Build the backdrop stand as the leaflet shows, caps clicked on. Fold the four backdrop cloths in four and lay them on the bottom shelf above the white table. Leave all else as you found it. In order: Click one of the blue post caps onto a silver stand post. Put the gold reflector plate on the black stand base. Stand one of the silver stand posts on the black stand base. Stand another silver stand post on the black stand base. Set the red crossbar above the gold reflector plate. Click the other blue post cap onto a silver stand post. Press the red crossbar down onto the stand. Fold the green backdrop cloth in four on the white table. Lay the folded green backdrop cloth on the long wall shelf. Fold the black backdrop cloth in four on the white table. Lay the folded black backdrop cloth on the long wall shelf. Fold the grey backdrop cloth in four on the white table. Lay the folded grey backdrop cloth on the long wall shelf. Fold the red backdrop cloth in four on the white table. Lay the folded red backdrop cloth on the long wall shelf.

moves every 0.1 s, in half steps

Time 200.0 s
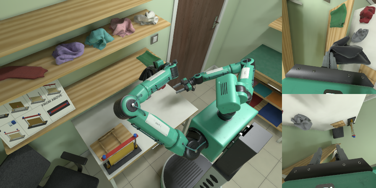C550 R570789505409531472529500404050e705735516 L516705481450550571529586459002e484666372

hold
hold
hold
hold
hold
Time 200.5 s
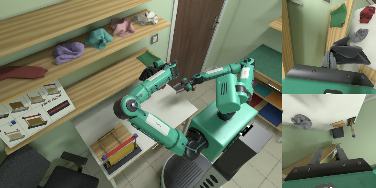C550 R570789505409531472529499404050e705735516 L516705481450550571529586459002e484666372

hold
hold
hold
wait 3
R492484497499500508500
R483470495495498515500
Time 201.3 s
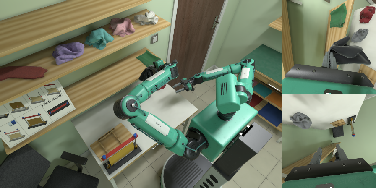C550 R569787505408528471530500404050e705736516 L516705481450550571529586459002e484666372

R475454491492496523500
R469440490491494529497
R467434490490496533500
R467432490488496534500e479544502
R467432490488496532500
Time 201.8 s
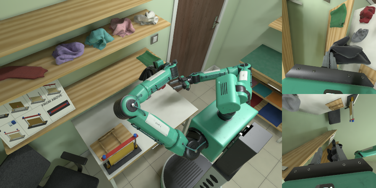C550 R561772503406500466534499406047e702747515 L516705481450550571529586459002e484666372

R467432490488494532500
R469434490488494534500
R471436491488496532500
R477448492491496527500
R483460493494498519500
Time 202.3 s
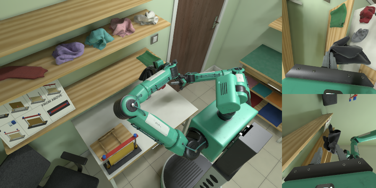C550 R554758501411474463539499408047e695758516 L516705481450550571529586459002e484666372

R491478494496498511500
R497492495499500504500
L501498496
hold
hold
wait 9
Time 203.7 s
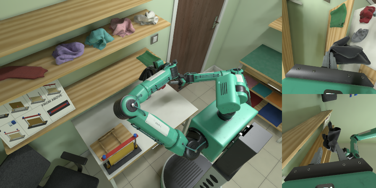C550 R553756501412469463539500408047e693760516 L516705481450550571529586459002e484666372

R496496491500506502497
R491492484500514502500
R486488475500524502500
R481484470500530502496
R480484466499532504500
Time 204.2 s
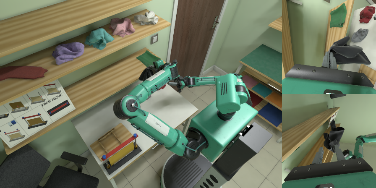C550 R549753496408468479522500402040e693771511 L516705481450550571529586459002e484666372

R482484466501534504500
R483486469501534504500
R485486471499534504495e435660364
R485484471499534504500e422640358
R485484473499536504500e414614358
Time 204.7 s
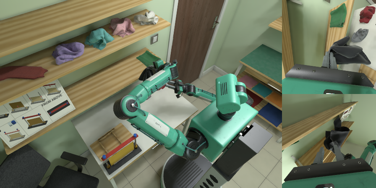C550 R545750489406465504495501400035e681809482 L516705481450550571529586459002e484666372

R483484472499536504500e409590362
R483484472499534504497e409568365
R483482472501534504500e408552367
R482482474502534502500e409536372
R480482476502534502500e411522374
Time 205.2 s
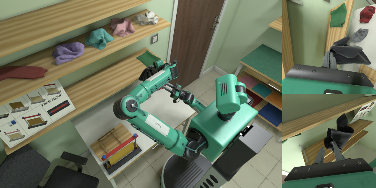C550 R540747483413462533464501407032e658826446 L516705481450550571529586459002e484666373

R482482478502532502500e421508386
R490488486502520502500e460502450
Re498498522
R504500501e519496564
Re521492577
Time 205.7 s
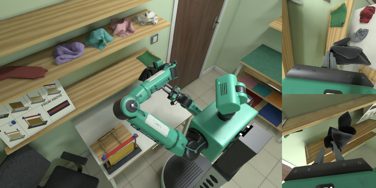C550 R538745480420461545450501413032e650827438 L516705481450550571529586459002e484666373

Re522488581
R501498496500500500497e518484582
R494492491500510500500e489490539
R486486485502524502500e449502468
R482482478502532502500
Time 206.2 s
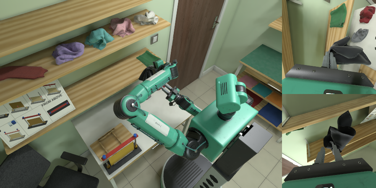C550 R536743478426459554441500419029e649825448 L516705481450550571529586459002e484665373

R480482476502532502500
R483484481502528502500
R488488486502522502500
R497494493500512502500
hold
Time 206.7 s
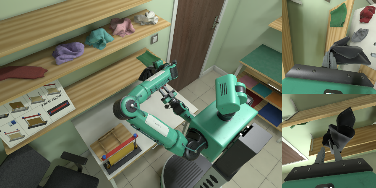C550 R532740474438458566427500432029e635825429 L515705481450550571529586459002e484666373

R504498499500500500500
hold
R502498498
hold
hold
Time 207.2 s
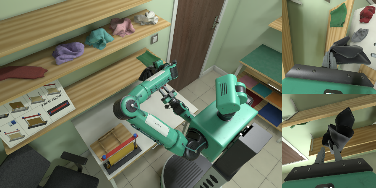C550 R532740474438458566427500432029e635825429 L516705481450550571529586459002e484666373

hold
hold
hold
hold
hold
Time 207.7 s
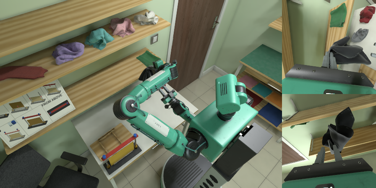C550 R532740474438458566427500432029e635825429 L516705481450550571529586459002e484666373

hold
R497494506
R492490513
R484486519
R477484524500500500497e469490535
R475482528e466488543
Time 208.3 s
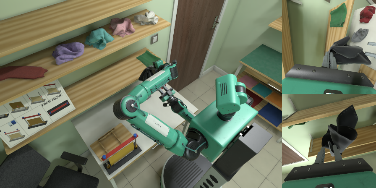C550 R529738477438458566427500432029e630824433 L516705481450550571529586459002e484666373

R477482528e469488537
R482484521e475488534
R487488514e483490536
R495492507e491494525
Re498498510
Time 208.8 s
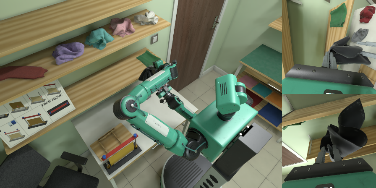C550 R523734483438458566427500432026e625821442 L516705481450550571529586459002e484666372

hold
R504500499500500500475
hold
hold
hold
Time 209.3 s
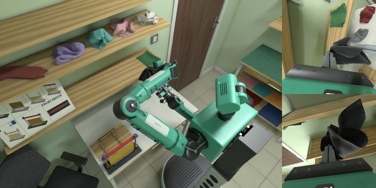C550 R523735483438458566427500432002e625821442 L516705481450550571529586459002e484666372

hold
hold
hold
hold
R506498501
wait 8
L499502496501502494500
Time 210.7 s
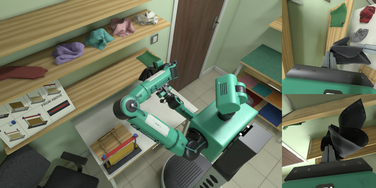C550 R524735483438458566427500432002e625821442 L516705481451550571529586459002e484666373

L493506493503504486500
L486512489504506476500
L482516489505508470500
L480518486504508468500
L480516486504508468500
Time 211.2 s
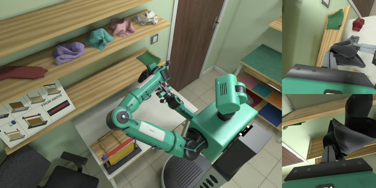C550 R523735483438458566427500432002e625821442 L511709478465557575544580459002e475675364

L482514489504508466500
L480516488504508466500
L482518489506508467500
L484520487506508467500
L486524487504508466500e479550460
